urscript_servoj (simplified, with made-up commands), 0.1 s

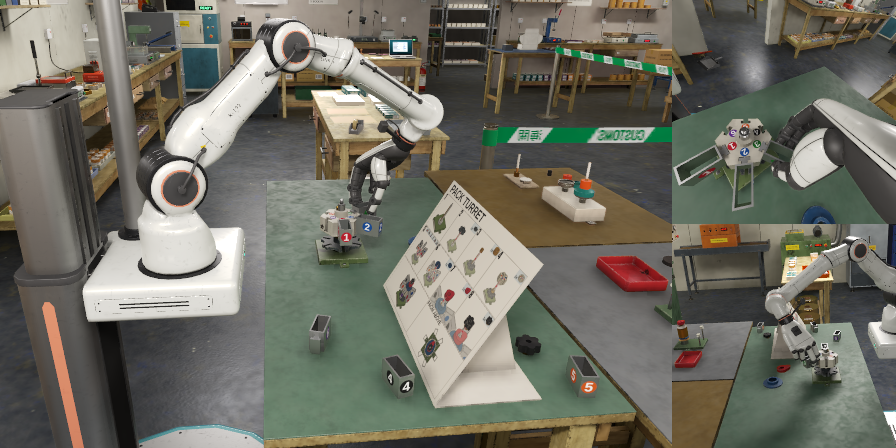R joints -24 39 80 -2 97 -128, 503 293 977, -18 -28 -94, -51 84 -15, 24, tips 21 44 176, 33 89 178, 10 89 178, -14 61 79, -31 59 72. Torso joints 569. Base. Camera 269 -1055 1489, 11 92 -38, 99 -11 1
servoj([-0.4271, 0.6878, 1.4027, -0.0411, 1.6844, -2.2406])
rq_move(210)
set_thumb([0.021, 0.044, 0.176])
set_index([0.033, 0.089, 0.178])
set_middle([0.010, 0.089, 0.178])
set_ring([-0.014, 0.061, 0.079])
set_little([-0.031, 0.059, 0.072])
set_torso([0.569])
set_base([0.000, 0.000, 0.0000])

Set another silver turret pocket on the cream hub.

servoj([-0.4271, 0.6929, 1.4064, -0.0354, 1.6730, -2.2406])
rq_move(237)
set_thumb([0.024, 0.078, 0.163])
set_index([0.031, 0.070, 0.172])
set_middle([0.008, 0.069, 0.169])
set_ring([-0.015, 0.060, 0.079])
set_little([-0.030, 0.059, 0.073])
set_base([0.000, 0.000, -0.0001])
